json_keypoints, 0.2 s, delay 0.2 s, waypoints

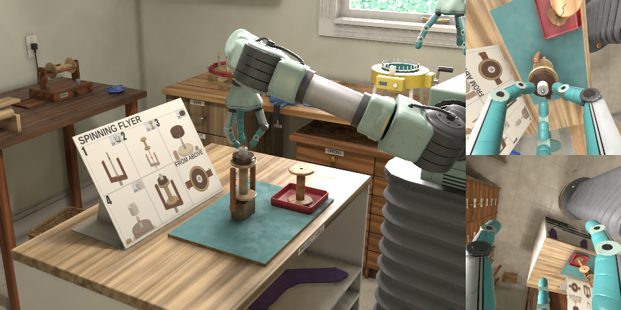R 306 -424 413, 0 0 -100, 0 100 0, 142, tips 0 -82 147, 71 41 147, -71 41 147. L 560 181 224, -1 0 -100, -92 -39 0, 32, tips 0 24 146, 21 -12 146, -21 -12 146. Base. Camera -394 1289 745, 62 -70 -36, -75 -67 0
{"right": {"points": [305.9, -424.2, 533.0, 305.6, -504.8, 412.7, 305.7, -342.7, 413.3], "thumb": [0.0, -81.8, 146.7], "index": [70.7, 40.8, 146.7], "middle": [-70.7, 40.8, 146.7]}, "left": {"points": [561.0, 180.7, 343.9, 536.2, 170.7, 224.0, 584.4, 191.0, 223.7], "thumb": [0.0, 24.4, 146.0], "index": [20.6, -11.7, 146.3], "middle": [-21.2, -12.0, 146.4]}, "base": [0.0, 0.0, 0.000]}

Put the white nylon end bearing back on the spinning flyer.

{"right": {"points": [305.5, -424.7, 532.9, 305.4, -505.4, 412.7, 305.6, -343.3, 413.1]}, "left": {"points": [479.1, 166.6, 414.4, 433.0, 147.5, 294.6, 524.1, 185.7, 294.2], "thumb": [0.0, 48.2, 146.1], "index": [42.1, -24.1, 146.4], "middle": [-40.3, -23.2, 146.4]}}
